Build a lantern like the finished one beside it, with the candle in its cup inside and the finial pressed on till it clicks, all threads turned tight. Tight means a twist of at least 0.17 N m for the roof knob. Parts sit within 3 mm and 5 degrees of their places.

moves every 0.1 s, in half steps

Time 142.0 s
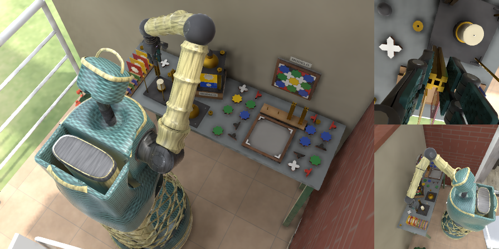C561 R435878562500600499446499416019e496748487

R500548500
R499532498
R499522498
R500514500502500499500
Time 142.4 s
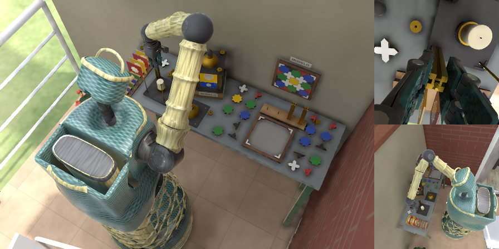C561 R435885562500600499446499416019e494751491

R500506500503500500500
hold
hold
R500502500501500502515
hold
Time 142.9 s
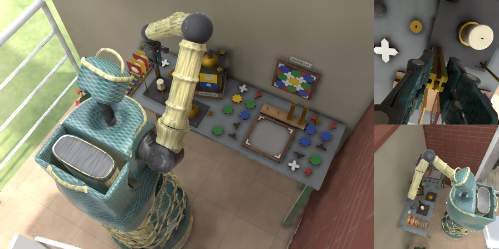C561 R435885562500600500446499416019e494751490

hold
hold
hold
hold
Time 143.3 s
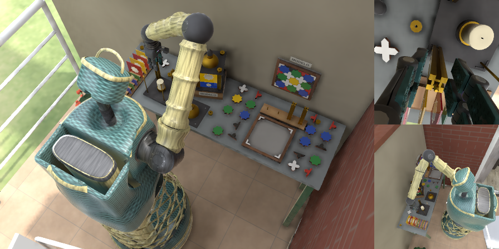C561 R435885562499600500446500416034e494751490

R498500501
R498486501
R500466500e510490484
R502434499e517480469
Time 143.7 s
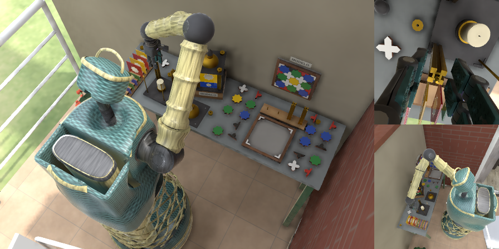C561 R435880563499600500446500416034e495750489

R502408499e518472455
R499396498e515470451
R499392498e513472452
R502392499e513472452
